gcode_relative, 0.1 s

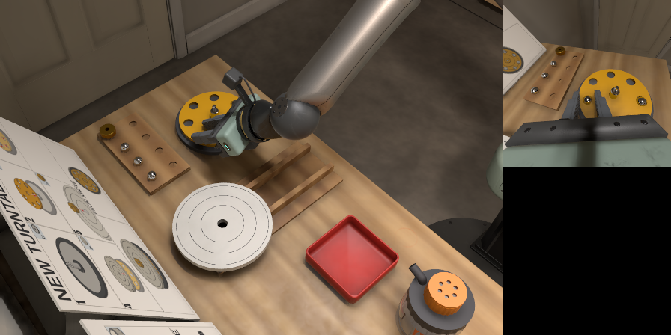R 530 -468 859, 28 -75 -61, -94 -35 0, 27. Base. Camera 894 94 1622, -39 -46 -80, -76 65 0

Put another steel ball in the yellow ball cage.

G91 G1 X0.0 Y0.0 Z8.0
